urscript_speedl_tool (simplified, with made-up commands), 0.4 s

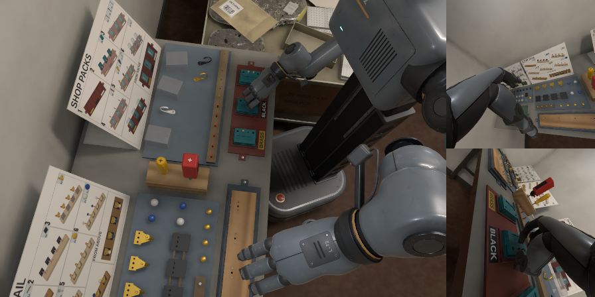R 155 1074 596, -44 90 1, -59 -28 -76, 6, tips 17 30 107, 25 61 109, 6 43 74, -13 40 67. L 120 540 43, 0 100 0, 94 0 34, 96, tips 17 13 122, 29 -106 123, 6 -107 125, -18 -107 121. Base. Camera 1097, 5 93 36, 100 -6 0

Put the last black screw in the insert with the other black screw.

right: speedl(in_tool([-0.009, 0.006, -0.015, 0.00, 0.00, 0.00]), a=5)
right: rq_move(236)
right: set_thumb([0.000, 0.000, 0.000])
right: set_index([0.000, 0.000, 0.000])
right: set_middle([0.000, 0.000, 0.000])
right: set_ring([0.000, 0.000, 0.000])
left: speedl(in_tool([0.000, 0.000, 0.000, 0.00, 0.00, 0.00]), a=5)
left: rq_move(0)
left: set_thumb([0.000, 0.000, 0.000])
left: set_index([0.000, 0.000, 0.000])
left: set_middle([0.000, 0.000, 0.000])
left: set_ring([0.000, 0.000, 0.000])
set_base([0.000, 0.000, 0.000])
